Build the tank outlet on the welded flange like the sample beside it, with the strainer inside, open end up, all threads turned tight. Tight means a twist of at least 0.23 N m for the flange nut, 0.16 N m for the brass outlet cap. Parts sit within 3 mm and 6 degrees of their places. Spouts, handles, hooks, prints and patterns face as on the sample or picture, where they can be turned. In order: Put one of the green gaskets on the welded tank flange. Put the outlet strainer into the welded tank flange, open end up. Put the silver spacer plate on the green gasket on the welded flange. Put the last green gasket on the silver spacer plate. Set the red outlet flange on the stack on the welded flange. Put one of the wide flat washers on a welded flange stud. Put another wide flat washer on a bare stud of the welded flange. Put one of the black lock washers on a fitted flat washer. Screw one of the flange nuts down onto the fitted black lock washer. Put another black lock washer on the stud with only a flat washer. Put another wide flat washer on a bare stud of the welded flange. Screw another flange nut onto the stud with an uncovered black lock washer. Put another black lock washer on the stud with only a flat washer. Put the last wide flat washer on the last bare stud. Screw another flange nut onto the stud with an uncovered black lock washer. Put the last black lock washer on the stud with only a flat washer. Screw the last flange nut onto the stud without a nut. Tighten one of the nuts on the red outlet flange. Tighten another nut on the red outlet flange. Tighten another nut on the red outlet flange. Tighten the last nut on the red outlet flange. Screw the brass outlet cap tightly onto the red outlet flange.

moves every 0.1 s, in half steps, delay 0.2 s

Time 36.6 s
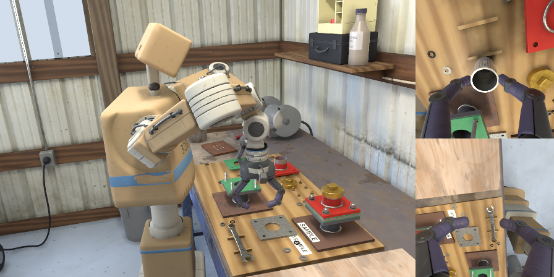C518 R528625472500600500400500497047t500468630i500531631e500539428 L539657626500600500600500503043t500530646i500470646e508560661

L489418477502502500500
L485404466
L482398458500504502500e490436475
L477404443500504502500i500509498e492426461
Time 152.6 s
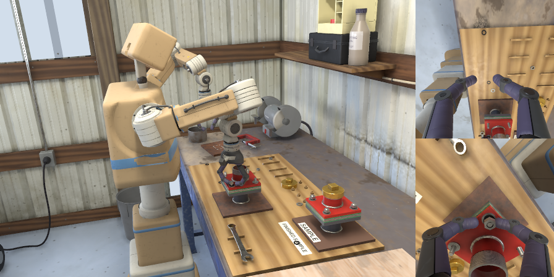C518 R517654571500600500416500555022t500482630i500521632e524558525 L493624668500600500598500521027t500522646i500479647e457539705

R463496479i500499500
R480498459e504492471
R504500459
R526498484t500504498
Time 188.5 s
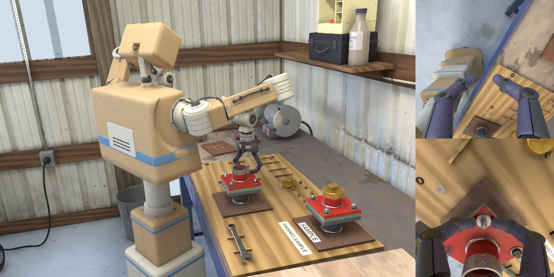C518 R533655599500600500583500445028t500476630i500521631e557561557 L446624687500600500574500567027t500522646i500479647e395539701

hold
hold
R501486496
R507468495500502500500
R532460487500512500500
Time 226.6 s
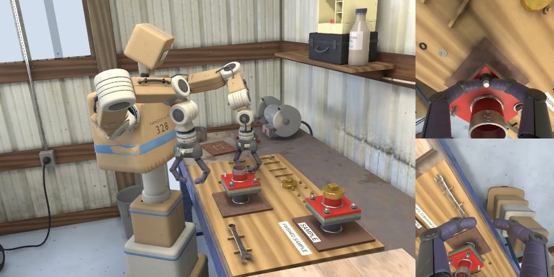C518 R480624516500600501405500531024t500479630i500520630e438540484 L532654599500600500584500445013t500517631i500488631e524561648

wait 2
L499498504t500497498i500504498
Lt500501500i500501500
Lt500502500i500498500
Lt500505500i500495500
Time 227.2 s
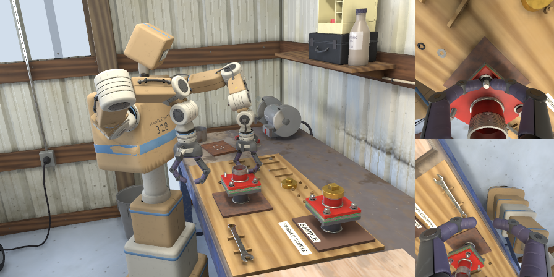C518 R480624516500600501405500531024t500479630i500520630e438540484 L533655599500600500584500445013t500517631i500488631e525561648

Lt500510500i500487500
Lt500508500i500488500
hold
Lt500501500
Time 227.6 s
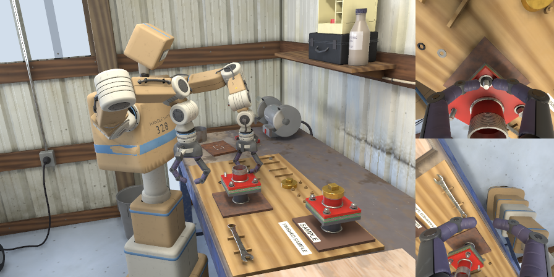C518 R480624516500600501405500531024t500479630i500520630e438540484 L533655599500600500584500445026t500524631i500481631e525561648

hold
hold
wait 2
L495488505
L491470509
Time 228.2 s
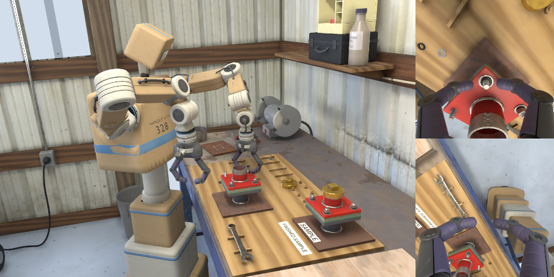C518 R480624516500600501405500531024t500479630i500520630e438540484 L533655599500600500584500445035t500526631i500475631e525561648

L478460528500496500500
L455462553500488500500e509470547
L439492570500482500500e514486555
L438534574500480500500
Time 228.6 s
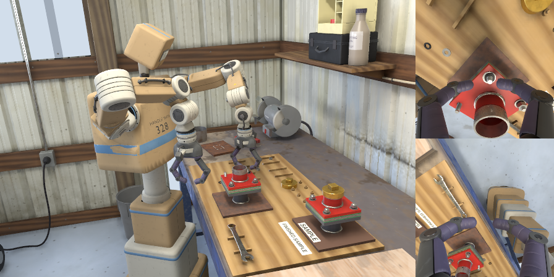C518 R480624516500600501405500531024t500479630i500520630e438540484 L529649602500600500585500447035t500526631i500475631e526556654

L445568565502480502500
L455586553502482502500
L464584542500484500500
L470572533500486500500
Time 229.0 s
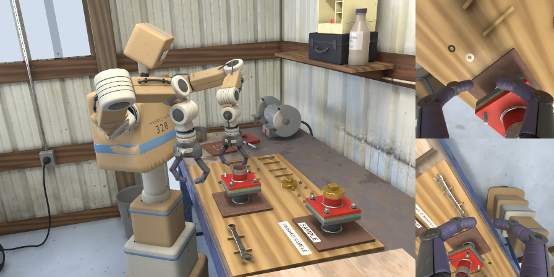C518 R480624516500600501405500531024t500479630i500520630e438540484 L517658616500600500592500460035t500526631i500475631e530564662

L479554523500490500500
L488540514
L495524507
hold
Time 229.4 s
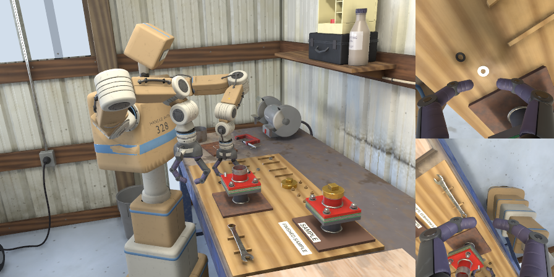C518 R480624516500600501405500531024t500479630i500520630e438540484 L512673622500600500595500468035t500526631i500475631e531575663

L500500502
hold
hold
L498512500
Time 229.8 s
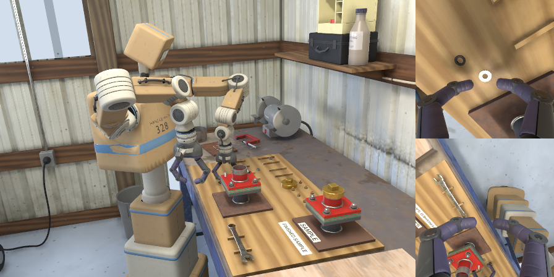C518 R480624516500600501405500531024t500479630i500520630e438540484 L512675623500600500595500468035t500526631i500475631e531576663

L500526500
L498528500
L498522502
L498512502
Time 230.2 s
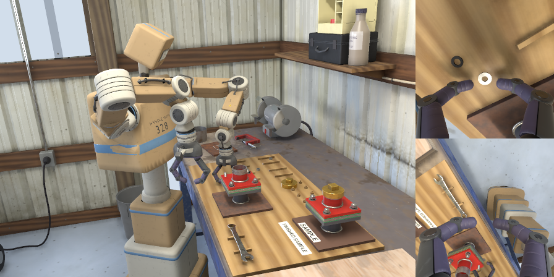C518 R480624516500600501405500531024t500479630i500520630e438540484 L512680622500600500595500468035t500526631i500475631e530579662

hold
hold
L498498502t500493500i500505500
hold
Li500505500
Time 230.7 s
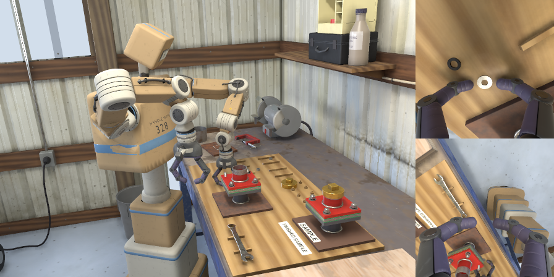C518 R480624516500600501405500531024t500479630i500520630e438540484 L512681622500600500595500468033t500525630i500475631e530581662

L498500502i500505500
Lt500499500i500505500
Lt500504500i500505500
Li500505500
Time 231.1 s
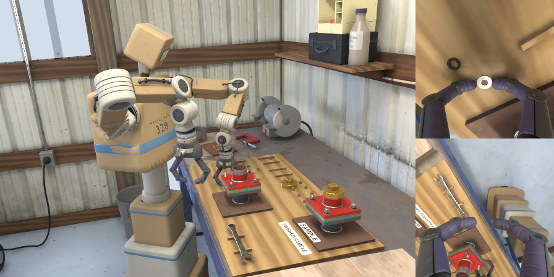C518 R480624516500600501405500531024t500479630i500520630e438540484 L512682622500600500595500468021t500519630i500481630e530581662

Li500505500
Li500505500
Li500505500
Li500504500
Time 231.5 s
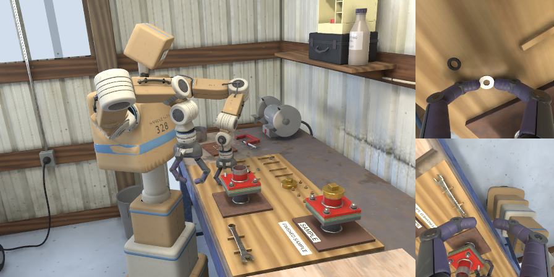C518 R480624516500600501405500531024t500479630i500520630e438540484 L512682622500600500595500468019t500523630i500487630e530581662

L498500502t500497500i500501500
Lt500494499i500503498
hold
Li500504497
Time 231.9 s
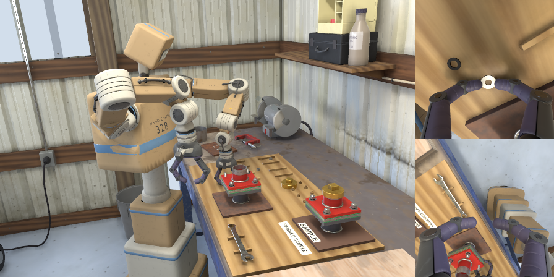C518 R480624516500600501405500531024t500479630i500520630e438540484 L512682622500600500595500468018t500522630i500488630e530581662

Li500505497
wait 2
L498496502
hold
L498492502
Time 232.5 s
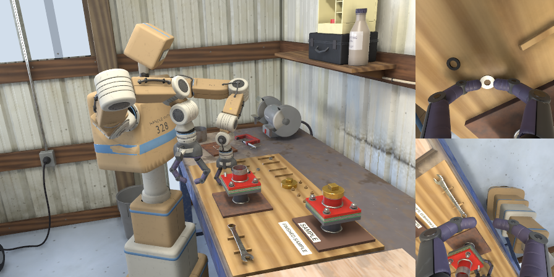C518 R480624516500600501405500531024t500479630i500520630e438540484 L512681622500600500595500468017t500521630i500487630e530581662

L498484502t500495498i500507497
L498470500500508502500t500494497i500509496
L498454498500522502500
L497430490500552500500
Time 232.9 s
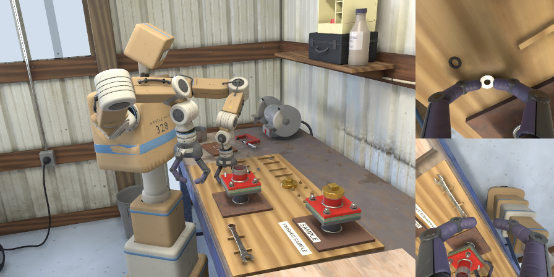C518 R480624516500600501405500531024t500479630i500520630e438540484 L512678622500600500594500466017t500521630i500487631e531578662

L497412482500578500500
L497402478500592500500
L495398479500598502500
L495406477500598502500e478420491
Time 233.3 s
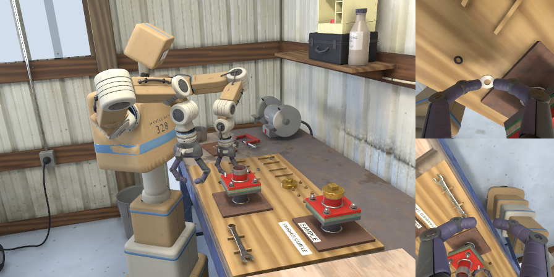C518 R480624516500600501405500531024t500479630i500520630e438540484 L512661618500600500565500424017t500521630i500487631e529564661

L496418470500596500500e473428482
L494438448500596500500
L493458428500594500500
L493480424500582500500
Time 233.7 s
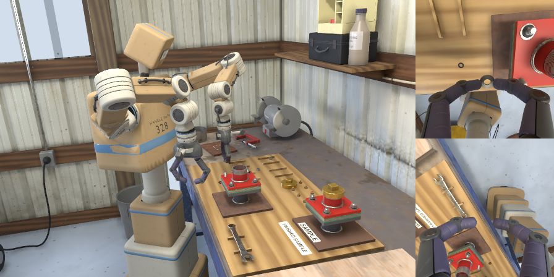C518 R480624516500600500405500531024t500479630i500520630e438540484 L511644610500600500499500400017t500521630i500487631e524549656

L492494432500568500500
L493502454500548500500
L496504474500530500500
L499502490498514500500
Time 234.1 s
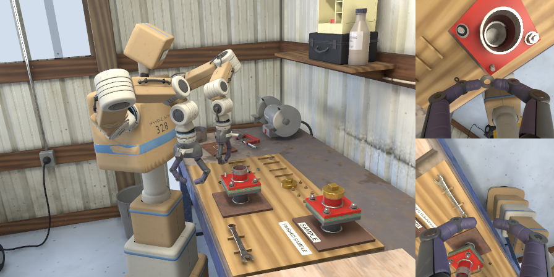C518 R480624516500600501405500531024t500479630i500520630e438540484 L510642596500600501450501413017t500521630i500487631e518547644

hold
hold
L498506502
L498516502
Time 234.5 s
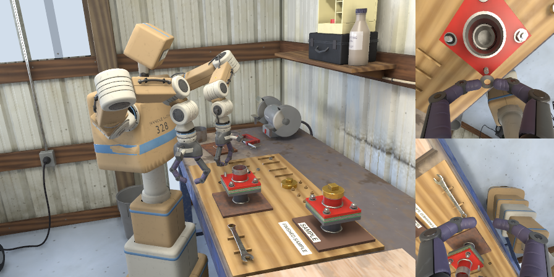C518 R480624516500600501405500531024t500479630i500520630e438540484 L510642594500600501445501416017t500521630i500487631e517548642

L501524504
L501528504
L499528504
L499522504
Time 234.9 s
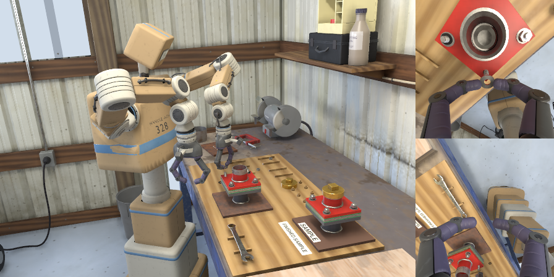C518 R480624516500600501405500531024t500479630i500520630e438540484 L510647594500600501445500416017t500521630i500487631e518551641

L499518504
L498514502
L498514502
L498514502
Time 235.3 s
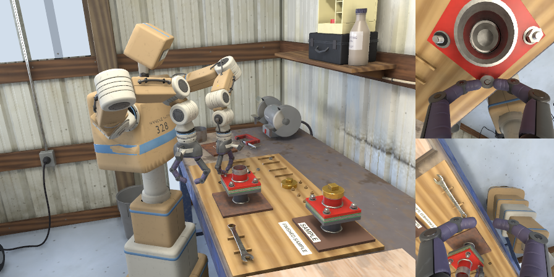C518 R480624516500600501405500531024t500479630i500520630e438540484 L510652594500600501445500416017t500521630i500487631e519554640

L498512502
L498506502
L499502504
hold
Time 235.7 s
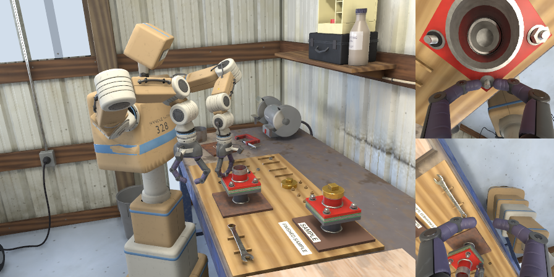C518 R480624516500600501405500531024t500479630i500520630e438540484 L510655594500600501445500416017t500521630i500487631e519556640

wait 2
Lt500496498i500506497
Lt500499500i500501500
Lt500502500i500498500
Lt500504500i500496500
Lt500508500i500489500
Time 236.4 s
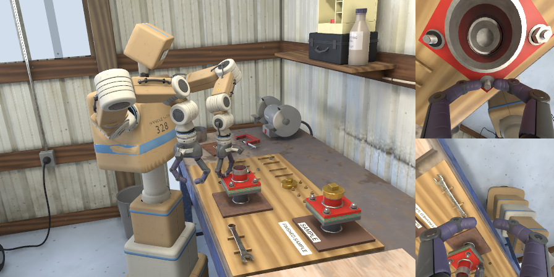C518 R480624516500600501405500531024t500479630i500520630e438540484 L510655594500600501445500416017t500521631i500487631e519556640

Lt500503500i500490500
L498498502t500500499
hold
Lt500498500
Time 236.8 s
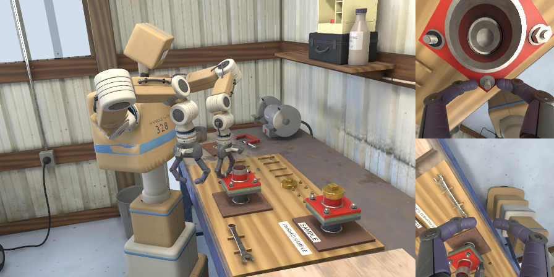C518 R480624516500600501405500531024t500479630i500520630e438540484 L510655594500600501445500416032t500527631i500478631e519556640

hold
L499490504
L501472510500498500500
L512458527500486500500
L531456556500462500500
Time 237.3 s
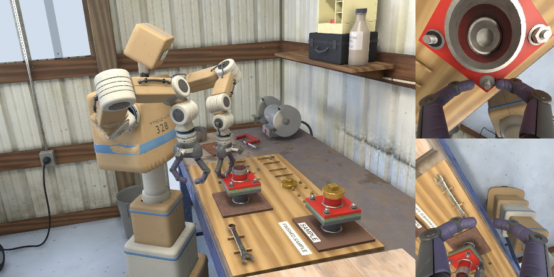C518 R480624516500600501405500531024t500479630i500520630e438540484 L510654595500600501445500416031t500524630i500476631e519555641

L548462580500444500500e526472583
L556470595500436500500
L559480600500436500500
L559494600502436500500
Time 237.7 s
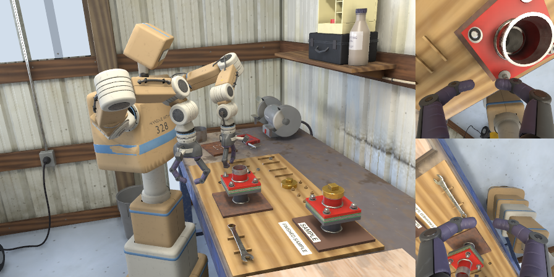C518 R480624516500600501405500531024t500479630i500520630e438540484 L518646607500600500473500404031t500524630i500476631e524549658

L559506600502434500500
L559520598500436500500
L557530601500436500500
L557536601502436500500
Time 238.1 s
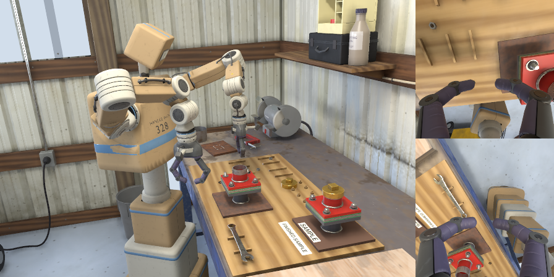C518 R480624516500600501405500531024t500479630i500520630e438540484 L531645628499600500522500402031t500524630i500476631e528552679

L557536597502438500500
L557536597502438498500e493528564
L559536596502436498500e490524558
L559536596502436498500
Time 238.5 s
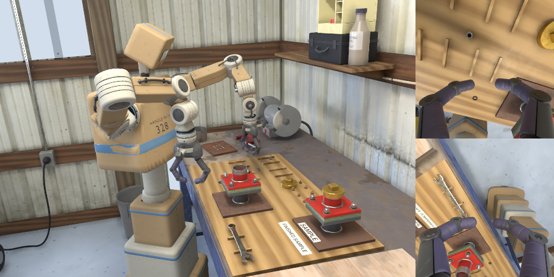C518 R480624516500600501405500531024t500479630i500520630e438540484 L544653649499600500563501423031t500524630i500476631e527559696

L556534593500438498500
L556534595500438498500e491544538
L557534597502438498500e494546529
L554532591502440498500e498538512
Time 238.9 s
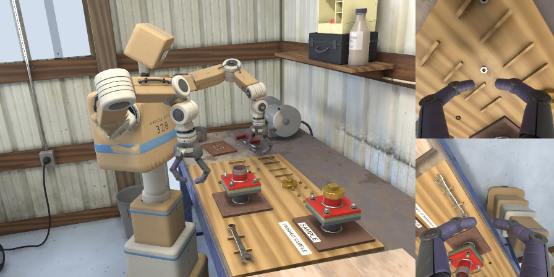C518 R480624516500600501405500531024t500479630i500520630e438540484 L557662670499600499592500461031t500524630i500476631e525566706

L551532587502442498500e502534498
L543530573502448500500e506532489
Re504500501 L534526552500460498500e510528482
L516526528502478498500
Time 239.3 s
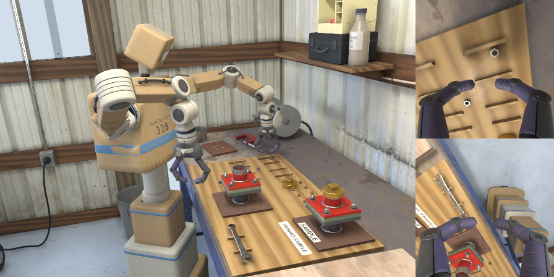C518 R480624516500600500405500531024t500479630i500520630e438540484 L569669689499600500600501504031t500524630i500476631e525574707

L507518509
L498512502
L498500498500500498500
hold
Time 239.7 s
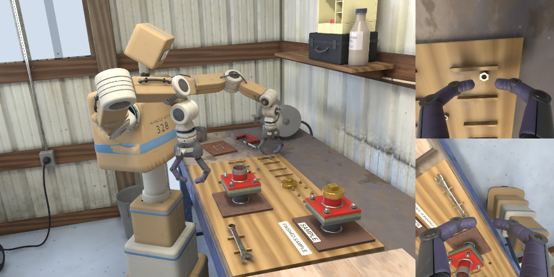C518 R480624516500600500405500531024t500479630i500520630e438540484 L572675695499600500598501518031t500524630i500476631e526578706

hold
hold
hold
L495496497
hold
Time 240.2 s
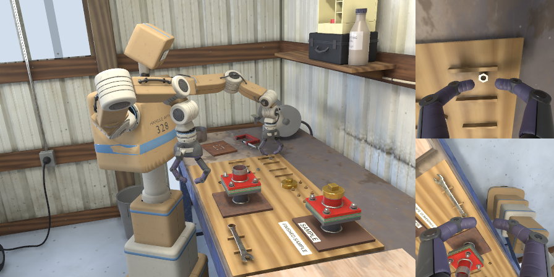C518 R480624516500600500405500531024t500479630i500520630e438540484 L573675695500600500598500519031t500524630i500476631e526578706

hold
L498496498
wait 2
L494508499
L494522499
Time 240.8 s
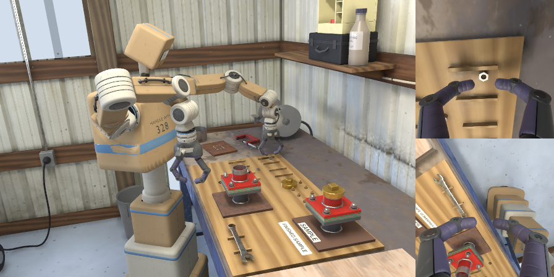C518 R480624516500600500405500531024t500479630i500520630e438540484 L572675694500600500598500518031t500524630i500476631e526578706

L494526499500502500500
L496524499
L496514499
hold
